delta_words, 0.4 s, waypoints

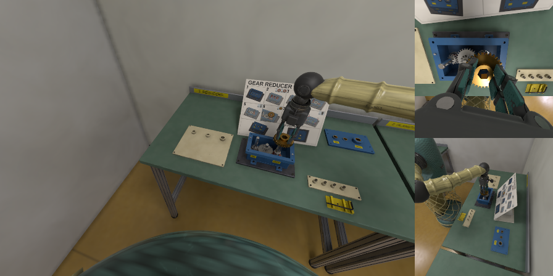R 334 508 510, 0 100 0, 82 0 -57, 36. Base. Camera 668, 0 72 70, 100 0 0

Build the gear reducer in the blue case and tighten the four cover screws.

R down 6 away 1 ccw 3 close 16 B500500500
